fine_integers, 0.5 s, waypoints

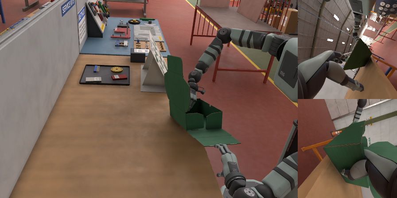R 522 -125 27, 39 31 -87, -3 94 33, 4, tips 11 28 104, 15 44 104, 4 46 104, -10 48 102. L 489 330 96, 19 -78 -60, 12 62 -77, 81, tips 13 10 103, 18 -89 104, 3 -89 105, -10 -90 102. Base. Camera 829 1033 747, -8 -87 -49, -100 5 7
52176,-12535,2659,471,27002,4637,427,1065,2818,10351,1508,4397,10422,368,4613,10404,-1039,4759,10169,48905,33015,9636,356,26205,-12706,8060,1275,1024,10312,1762,-8907,10421,303,-8943,10489,-1038,-8975,10210,0,0,0

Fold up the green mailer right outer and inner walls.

52163,-12612,2023,524,26995,4646,0,1756,6237,8446,1574,2185,9221,455,3508,9904,-955,4157,9969,46312,30314,7562,-261,26205,-12494,7106,1275,225,10412,1758,-8095,10557,307,-8108,10487,-1032,-8286,10217,-5,-4,2
